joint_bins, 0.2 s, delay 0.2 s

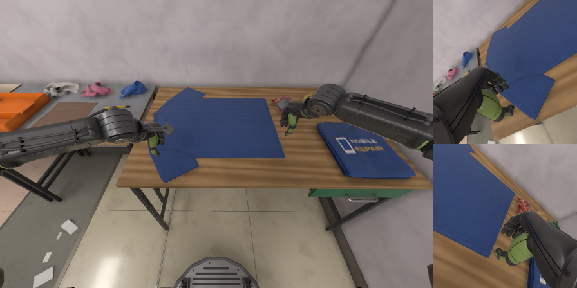R joints 88 55 -93 97 60 -60 52, 575 -269 960, 0 0 -100, 100 -1 0, 36, tips 15 23 124, 21 73 125, 4 75 125, -12 75 122, -27 77 109. L joints 85 56 -92 121 49 -72 71, 481 202 956, 0 1 -100, -100 0 0, 38, tips 15 -22 124, 21 -73 125, 4 -75 125, -12 -75 122, -27 -77 109. Torso joints 431. Base. Head 0 48. Camera 102 0 1398, 67 0 -75, 0 -100 0

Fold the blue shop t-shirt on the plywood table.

117 124 127 118 121 140 128 107 128 128 128 128 128 128 128 128 128 128 128 128 128 128 128 115 125 124 122 113 136 134 106 128 128 128 128 128 128 128 128 128 128 128 128 128 128 128 128 128 128 128 128 128
